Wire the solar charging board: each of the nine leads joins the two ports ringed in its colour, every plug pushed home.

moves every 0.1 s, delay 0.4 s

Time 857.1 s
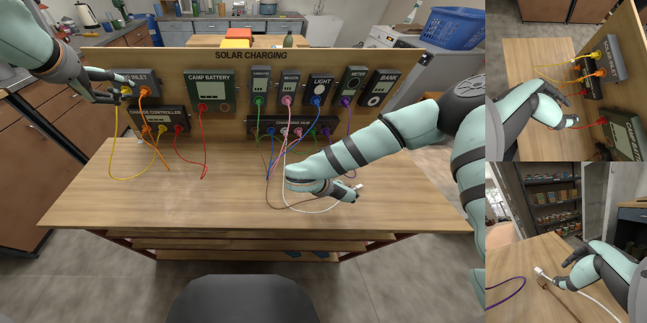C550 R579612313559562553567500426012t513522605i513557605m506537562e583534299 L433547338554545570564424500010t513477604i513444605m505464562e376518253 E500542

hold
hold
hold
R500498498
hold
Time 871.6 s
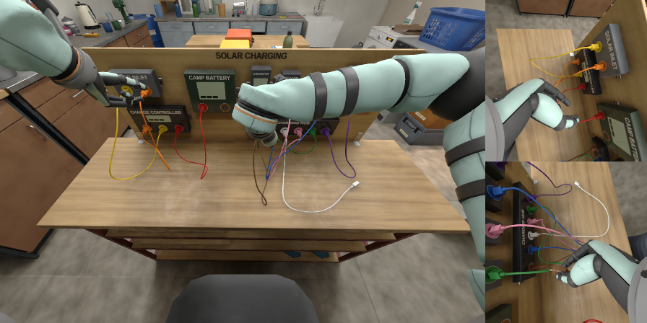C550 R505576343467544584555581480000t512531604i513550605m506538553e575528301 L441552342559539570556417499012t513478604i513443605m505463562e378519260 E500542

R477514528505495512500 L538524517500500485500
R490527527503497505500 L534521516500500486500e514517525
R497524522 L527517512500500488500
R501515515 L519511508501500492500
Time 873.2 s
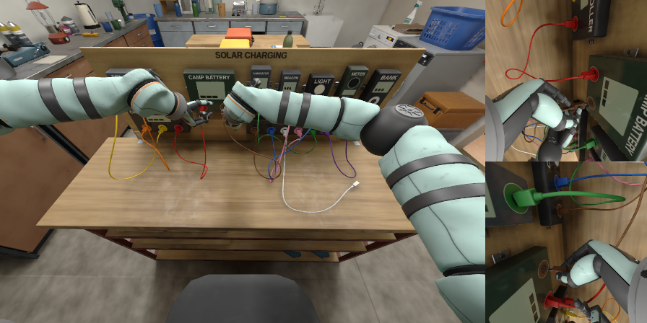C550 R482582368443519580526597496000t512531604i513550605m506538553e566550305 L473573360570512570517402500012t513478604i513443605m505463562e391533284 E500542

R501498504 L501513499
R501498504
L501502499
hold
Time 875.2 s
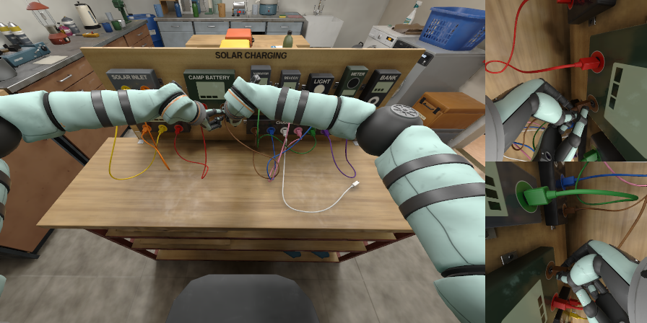C550 R482582372443519580526597495000t512532604i513550605m506538553e564550306 L481582367570512570517402500000t513470605i514453606m505463562e399540292 E500542

R500499503 L500498506i502520491m500500497
L500497508m500500497
R501499504 L501498508
R501499504 L502498509m500500497
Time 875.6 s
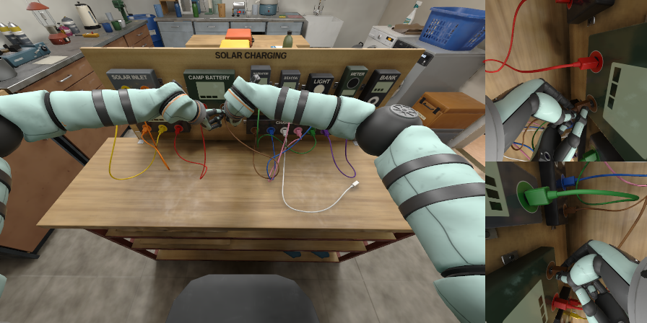C550 R482581373443519580526597495000t514532604i513550605m506538553e564550306 L481582368570513570517402500000t512469605i519455606m505463560e400540293 E500542

R501499504 L502498510
Rt502523489i505474487 L501497509
R501498502 L502496510m500500498
hold
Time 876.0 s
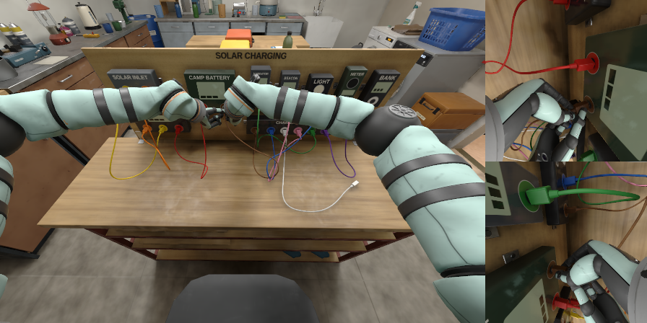C550 R482581374443519580526596496000t515532604i513550605m506538553e563550306 L481582370570513570517402500000t509469605i514455606m505463558e400540294 E500542

hold
Lm500499498
hold
hold
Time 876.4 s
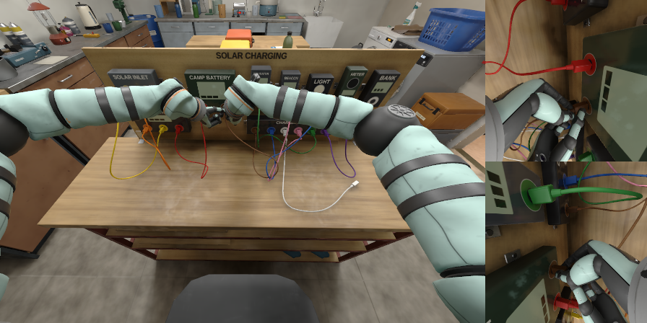C550 R482581374443519580526596495000t515533604i513551606m506538553e563550307 L481582371570513570517402501000t508468604i514454606m505463555e402540295 E500542

Le507489502
Le513473502
Le517464501
Rt502521490i505473486e500500500 L504497509e522463501
Le525465500
Le530466500
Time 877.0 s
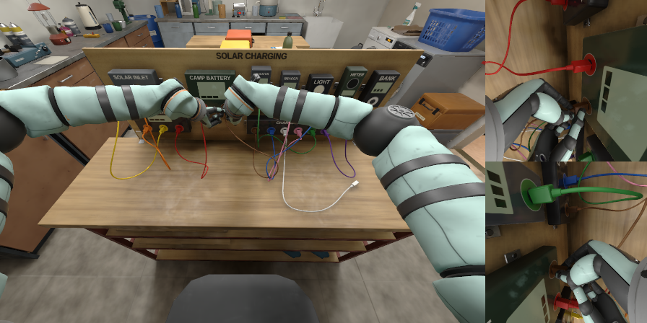C550 R482581375443519580526596495000t515533604i513551606m506538553e563551307 L481582371570513570517402501000t508468604i514454606m505462553e402538295 E500542

Le532468499
Le533473499
Le528481499
L503496509e521489500
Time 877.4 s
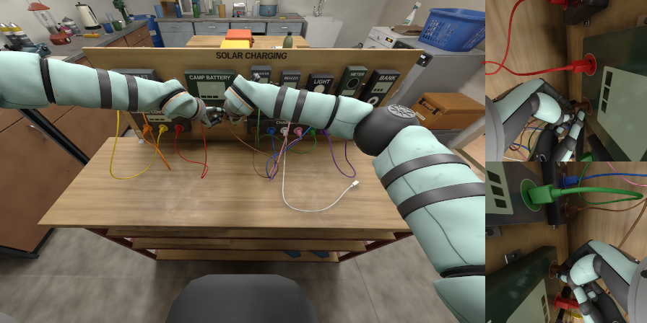C550 R482581375443519580526596495000t514533603i513551606m506538553e563550307 L481582371571513570517401501000t508467604i514454606m505462553e412519294 E500542

hold
hold
Le508500502
Rt501516494i504478491 L503497508
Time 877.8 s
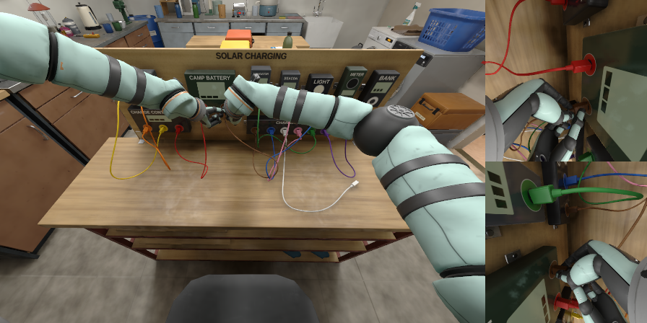C550 R482581375443519580526596496000t514533603i513551606m506538553e563550307 L481582371571513570517402501000t508467604i513454606m505462553e421510293 E500542

R501499501t500505499i501492498 L504497502t506489496i503514494m500500502
R501499500t500499500i500501500 L503498496t505501499i500501498m500500505
Rt500499500i500501500 L503498496t504509500i499492499m500501509
R502499498t501498500i500502500 L500497498t502510500i498490499m500501507
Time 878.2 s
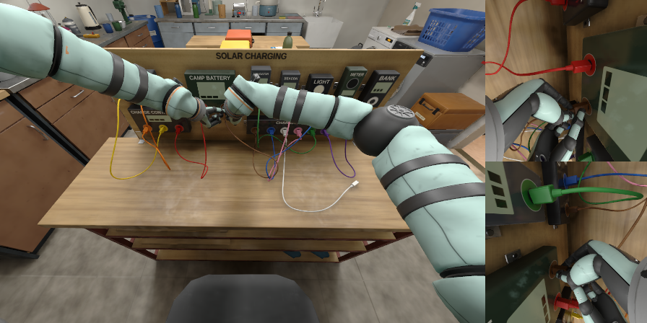C550 R482581375443519580526596495000t514533603i513551606m506538553e563550307 L481582371570514570518402501000t508467604i513454606m505462553e424508292 E500542

R509494490t501498500i500502500 L492494497t502510500i498490499m500501504
R518488482t500495500i500504500m500500501 L482489494t501507501i499495500m500500502
R524481472t499494500i500503499m500499505 L477484481t501503500
R526478466t499494500i500501499m500499504 L476482469t500500501i500501500
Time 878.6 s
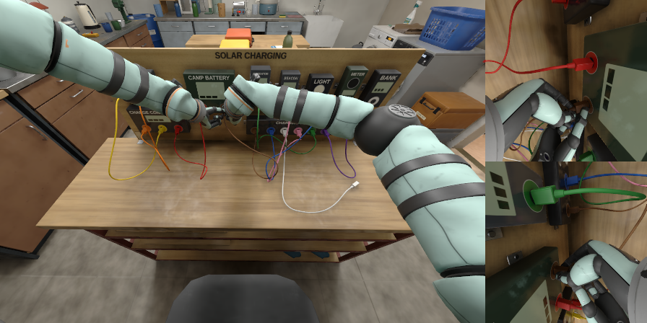C550 R482581373443519580526597495003t513530604i513554606m506538553e563550305 L481582369570513570518402500004t512472604i513448605m505463561e426505289 E500542

R524481471499500499500m500498506 L485488470502502502500i500501500e487484481
R520486481499499498500i500499500m500499505 L494495478504503504500t500499500e493493490
R519489487499499498500 L498499484504503506500e491498494
R518489489499499498500 L498500485503503507500e491499495
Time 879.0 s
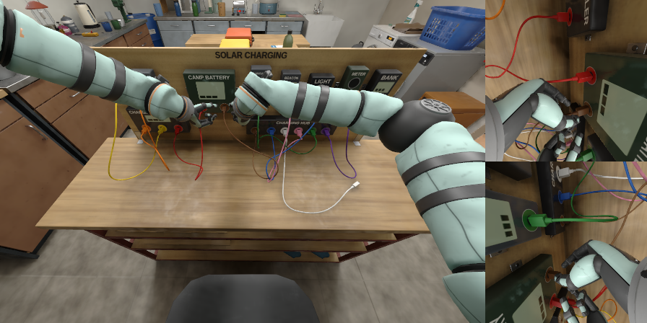C550 R490576365443519580526597496009t513526604i513557606m506538555e572547303 L473577363570512570517402500013t513479604i513443605m505463562e420502285 E500542

R525487487500499496500m500500502 L500503481505506510500
R539483484500498493500 L506509476510510516500
R548481482499497492500 L512512473514513521500e512499505
R552480483499497491500 L515514473515514522500e510504508
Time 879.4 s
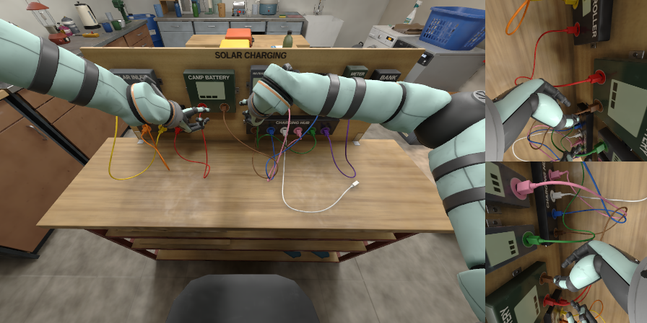C550 R499570357443521580528596495010t513523604i513556605m506536561e583541300 L470576355572513568524403494011t513477604i513444605m505463562e415497279 E500542

R552481485499497491500 L514516474514514522500e510508512
R550481485499497491500 L513517474514513522500e509511514
R549480484499497491500 L513516474514513522500e509513516
R549481484499497491500 L513516473514514522500e510518518
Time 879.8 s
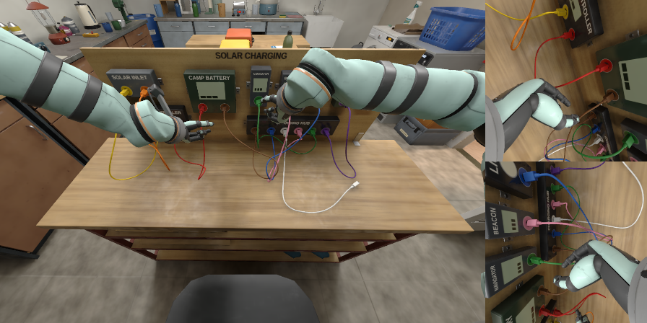C550 R519563350443528577539592496010t513523604i513556605m506536562e600533290 L474581343578524558548417470011t513477604i513444605m505463562e417496279 E500542

R550480484499497491500 L514515473515514522500e510522521
R550481484499497491500 L514516473515513521500e514526523
R549481485499497491500 L514515474514513521500e525521520
R547482485500497491500 L513515475514513520500e539515516
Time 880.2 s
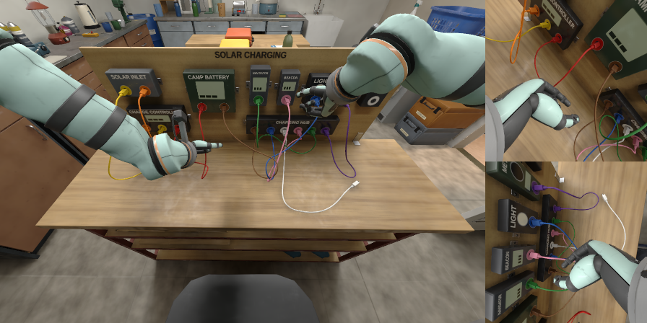C550 R539556344443535575550587497010t513523604i513556605m506536562e611528278 L479589333578538550562442447011t513477604i513444605m505463562e420500283 E500542

R535486488500498493500 L512514476513512519500e544513512
R515492494 L511511479511510516500e538513509
R502497499 L507507486508507511500
L502503494504503505500
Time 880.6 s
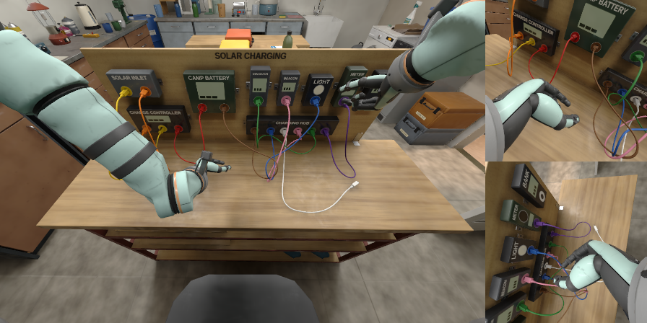C550 R561549338445543572561580499010t513523604i513556605m506536562e621525260 L485597322573553544562476425011t513477604i513444605m505463562e428509292 E500542

hold
hold
L499498499
hold
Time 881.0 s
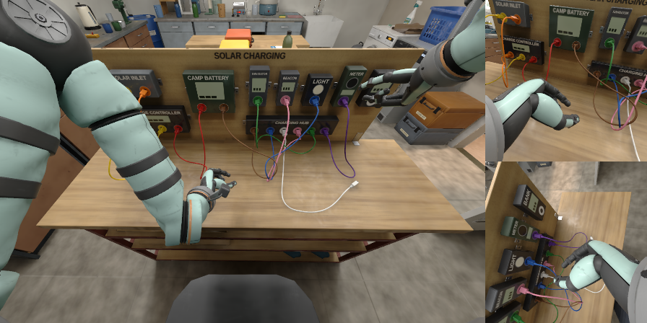C550 R567547336446545571564577500010t513523604i513556605m506536562e624524253 L489602314566562543554500416011t513477604i513444605m505463562e443514297 E500542

hold
R498498499 L498499499
L497499499
hold
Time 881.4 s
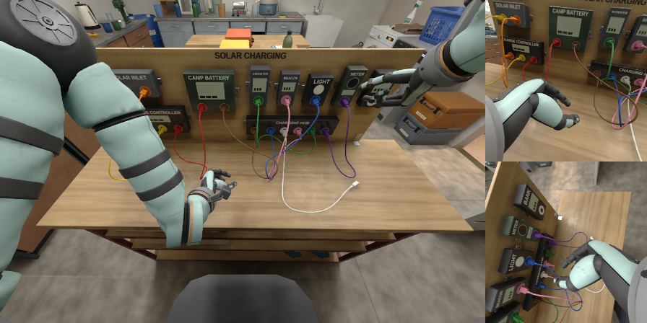C550 R567547336446545571564577500010t513523604i513556605m506536562e624524253 L489602314566562543554500416011t513477604i513444605m505463562e445515297 E500542

hold
hold
hold
B500495500
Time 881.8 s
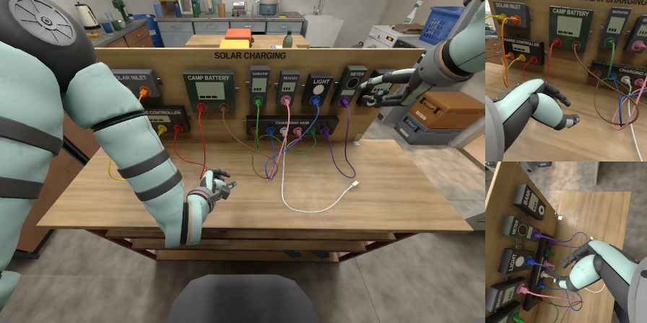C550 R567547336446545571564577500010t513523604i513556605m506536562e624524253 L489602314566562543554500416011t513477604i513444605m505463562e444515297 E500542

B500485500
B500474500
B500465500
B499456499
R504499499 B499448499
B500442499
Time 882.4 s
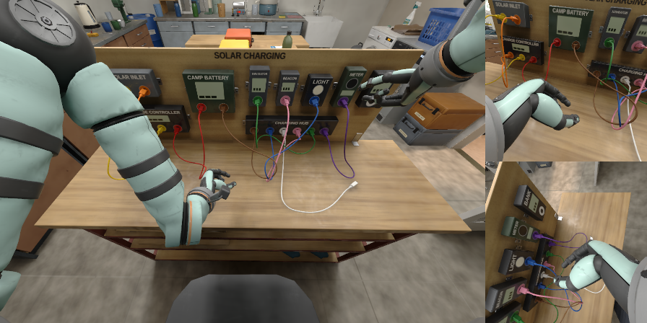C550 R567546336446546571565576500010t513523604i513556605m506536562e626524253 L489602314566561543554500416011t513477604i513444605m505463562e447515297 E500542

B500437499
B499434500
B499433500
B499434499
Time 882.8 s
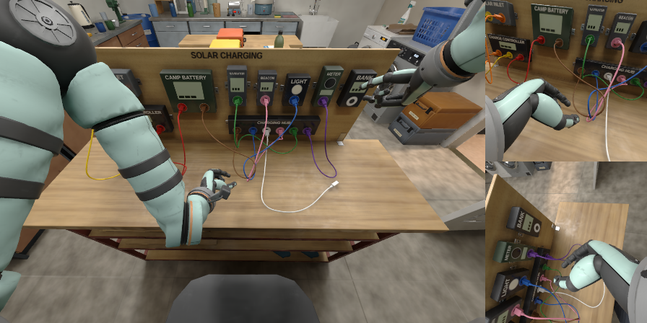C550 R567547336446545571564577500010t513523604i513556605m506536562e625524253 L489602314566562543554500416011t513477604i513444605m505463562e445515297 E500542

B499436499
B500440499
B500446499
L497499500 B500453499
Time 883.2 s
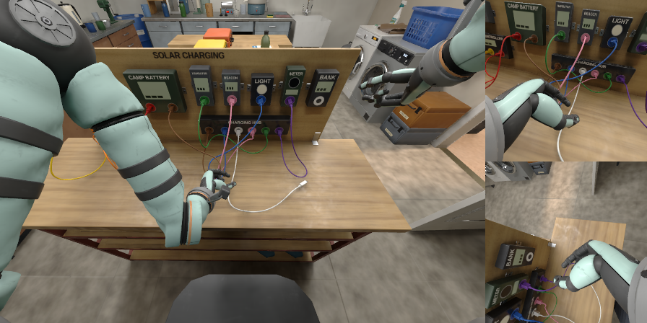C550 R567547336446545571564577500010t513523604i513556605m506536562e627524253 L489602314566562543554500416011t513477604i513444605m505463562e448515297 E500542

B500461500
B500470500
B499481500
B499491500
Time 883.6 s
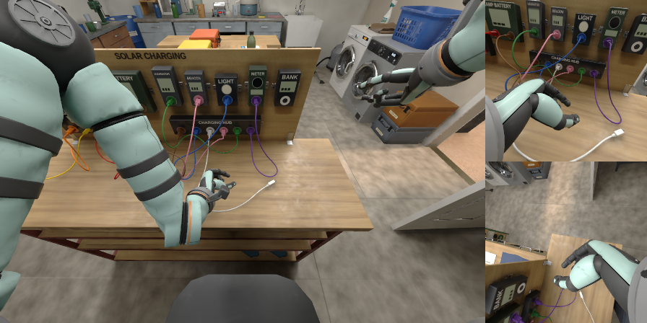C550 R566547336446545571564577500010t513523604i513556605m506536562e623524254 L488602314566562543554501416011t513477604i513444605m505463562e443515297 E500542

hold
hold
hold
hold
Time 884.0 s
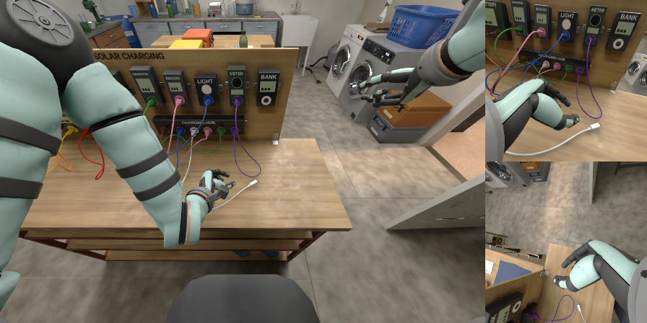C550 R566547336446545571564577500010t513523604i513556605m506536562e622524254 L488602314566562543554501416011t513477604i513444605m505463562e442515297 E500542

hold
hold
hold
hold
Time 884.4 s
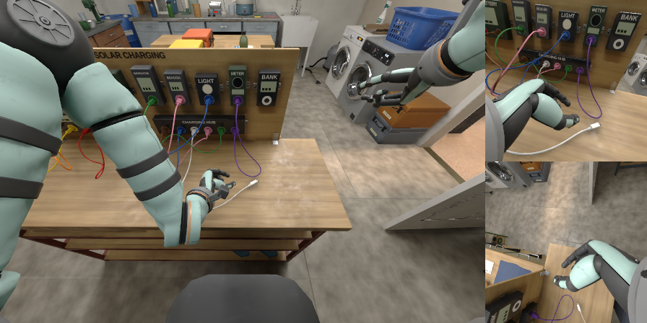C550 R567546336446545571564577500010t513523604i513556605m506536562e625524253 L489602314566561543554500416011t513477604i513444605m505463562e445515297 E500542

hold
L507512505
L516524511
L516523512
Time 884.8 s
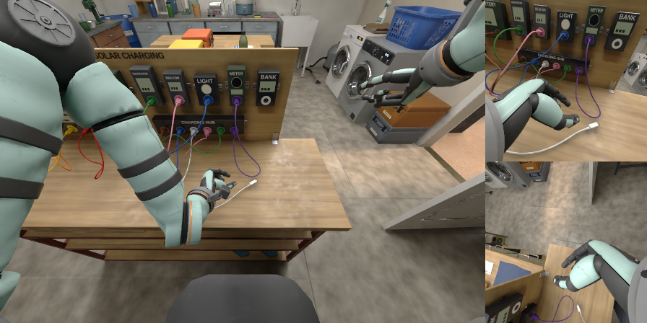C550 R567547336446545571564577500010t513523604i513556605m506536562e623524253 L489602314566562543554500416011t513477604i513444605m505463562e444515297 E500542

L511517509
L506510504
L502505501
hold
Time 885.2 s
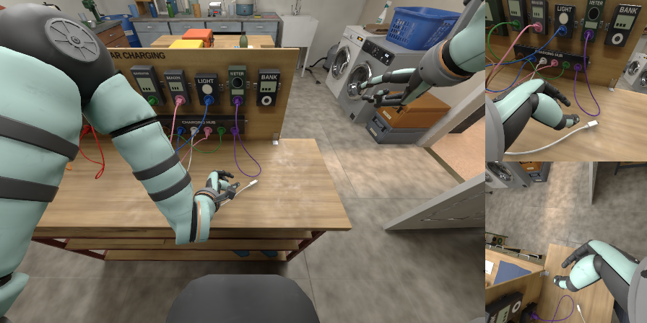C550 R567547336446545571564577500010t513523604i513556605m506536562e624524253 L493609318566562543554500416011t513477604i513444605m505463562e449522300 E500542

hold
hold
L511510506
L521521513
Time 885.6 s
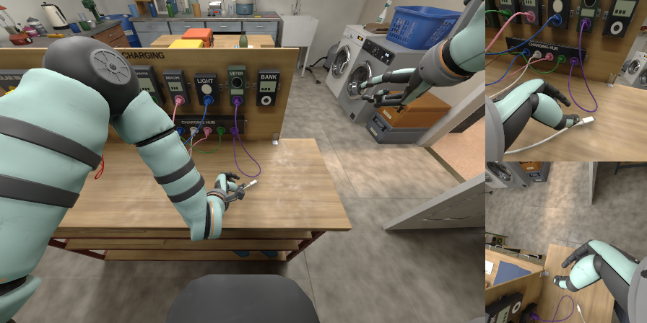C550 R567547336446545571564577500010t513523604i513556605m506536562e624524253 L496613320566562543554500416011t513477604i513444605m505463562e451525300 E500542

L521522513
L516519509
L510515505e500521504
L505512503e490522506
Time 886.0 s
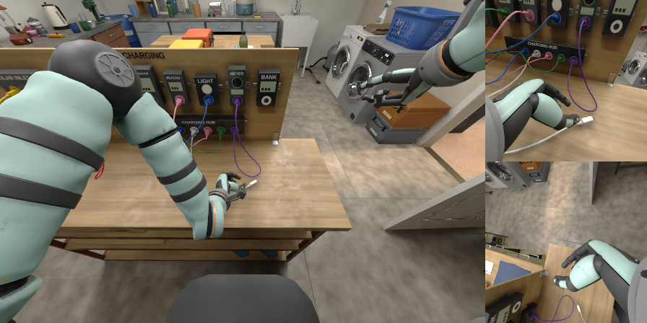C550 R567547336446545571564577500010t513523604i513556605m506536562e624524253 L498615321566562543554500416011t513477604i513444605m505463562e453527301 E500542

L501507501e492514504
L499501500
hold
Lt500496499i501504499
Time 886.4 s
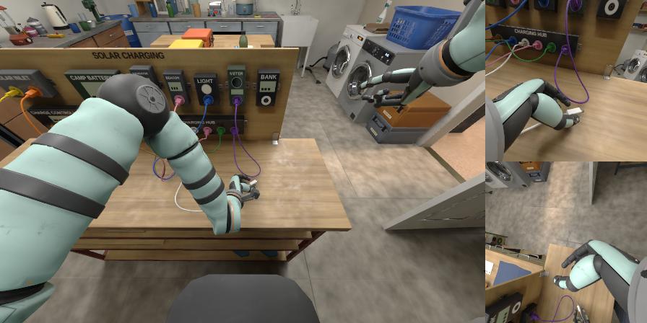C550 R567547336446545571564577500010t513523604i513556605m506536562e623524253 L505625326566562543554500416011t513477604i513444605m505463562e457537302 E500542

Lt500490497i501510497m500500498
Lt500497500i501502500m500500499
Lt499501501i499498501m500500501
Lt500500501i500500501m500500501
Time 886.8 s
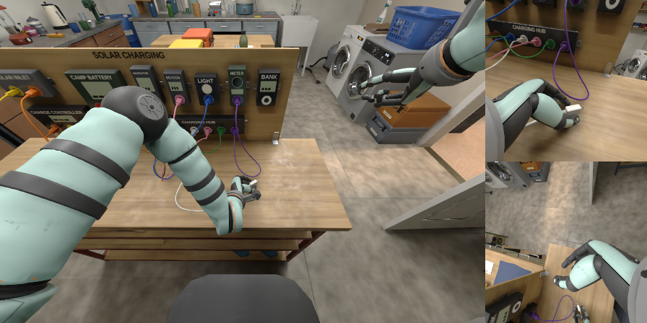C550 R567547336446545571564577500010t513523604i513556605m506536562e624524253 L506627327566562543554500416011t513477604i513444605m505463562e455541303 E500542

Lt501488496i502512496m500500499
Lt502477490i504523490m500500497
Lt503476490i504523490
Li503521490m500500497
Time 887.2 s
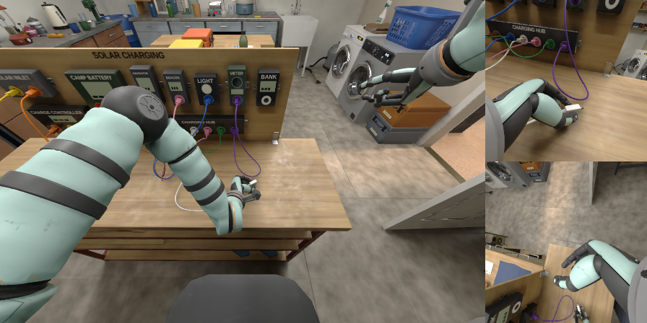C550 R567547336446545571564577500010t513523604i513556605m506536562e624524253 L506627327566562543554500416006t513474604i513447605m505464562e455541303 E500542

L496495497t503479491m500500497
L491488494
L485482489m500500497
L479478486
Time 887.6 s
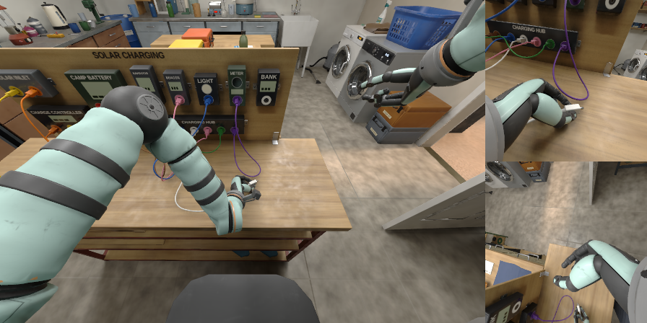C550 R567547336446545571564577500010t513523604i513556605m506536562e624524253 L506627327566562543554500416000t513470603i514451604m505463560e455541303 E500542

L480472487
L485464490m500500498
L490458493
L494456495
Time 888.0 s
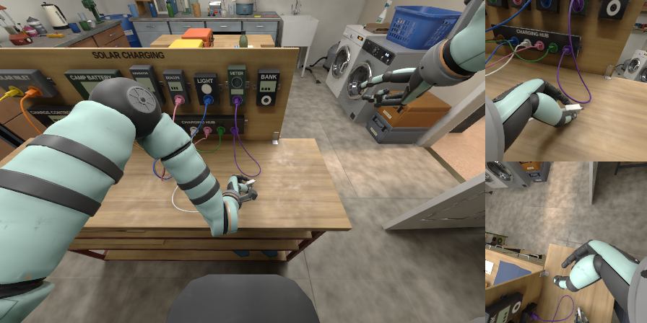C550 R567547336446545571564577500010t513523604i513556605m506536562e624524253 L502621323566562543554500416000t513469603i515451604m505463556e450534303 E500542

L496465497t504479490m500499498
L498483498
hold
hold
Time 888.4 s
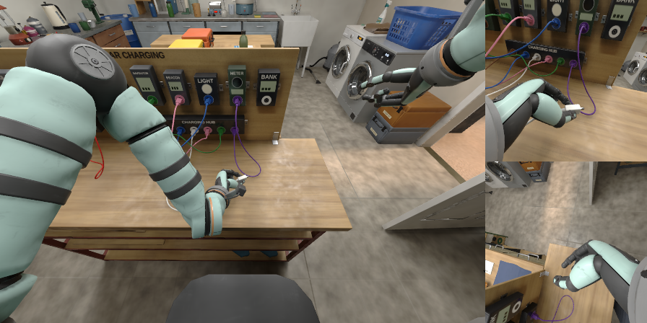C550 R567547336446545571564577500010t513523604i513556605m506536562e624524253 L496608320566562543554500416000t512469603i515451604m505463554e446522300 E500542

hold
Lt505479491
Rt500498500i500501500 L502493504497496495500
L508483513494488488500
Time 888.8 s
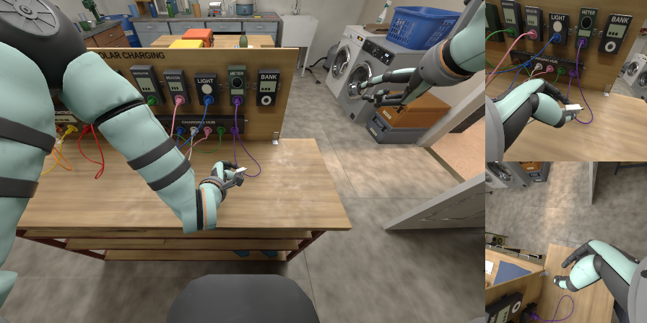C550 R567547336446545571564577500010t513523604i513556605m506536562e624524253 L495599319566562543554500416000t512469603i515451604m505462553e443514296 E500542

L512477519491482483500
L514475521490481482500
L515475522491481482500
L514474521491481482500
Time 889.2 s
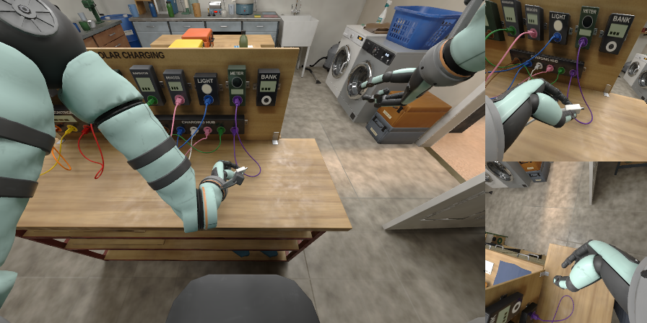C550 R567547336446545571564577500011t513523604i513556605m506536562e624524253 L496597321567559544558495419000t513469603i515451604m505462553e442512295 E500542

L514474521491481481500
L514475521491481481500
R490503504500500503500 L514475521490482482500
R475511513500500510500 L515474521490482482500t505479490
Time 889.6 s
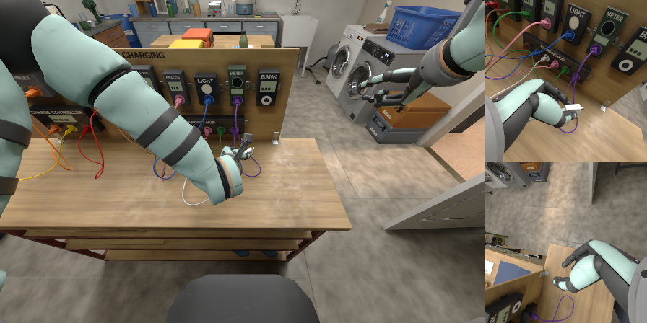C550 R567547336446545571564577500012t513521604i513557605m506536562e624524253 L502588330567550555573470438000t513469603i515451604m505462553e441508293 E500542

R464516520500500514500 L515474521491481482500
R460517522500500515500 L515475521491481482500
R460518521501499515500 L513478522491482482500
R460518520501499515500 L512483521491482482500
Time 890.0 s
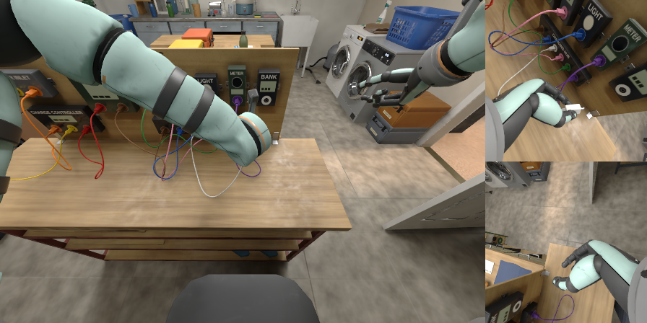C550 R565547337445544571563578500013t513521604i513557605m506536562e623524255 L508577341562540567574442466000t513469603i515451604m505462553e441506292 E500542

R461517520500500516500 L510496522494486486500
R462517519500500515500 L505516525497494494500
R466516517501500513500 L501524525500499498500
R474511513501500511500 L499519520501500500500
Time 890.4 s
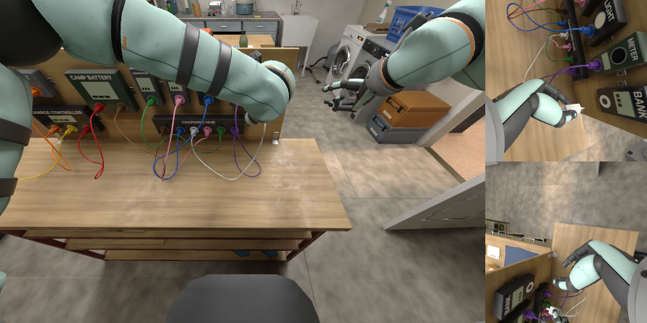C550 R547556348436530571542591500013t513521604i513557605m506536562e618531270 L516566352550535579558418500000t514469603i515451604m505462553e446507292 E500542

R483506508501500508500 L498511512
R490503502 L499505505
R495500499 L499502501
hold
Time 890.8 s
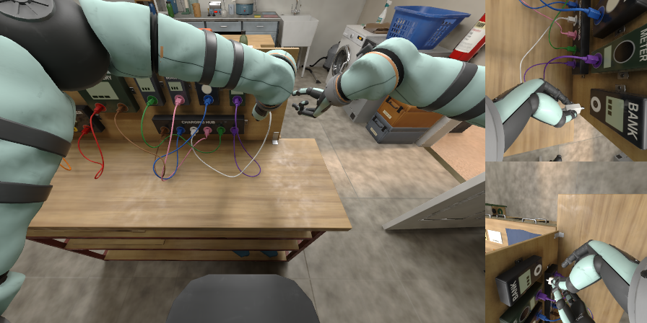C550 R533562355431517571524597500013t513521604i513557605m506536562e613538279 L518571362545535582549413509000t514469603i515451604m505462553e450515296 E500542

hold
hold
Lt505479490i502521489
R498499500 L499498500
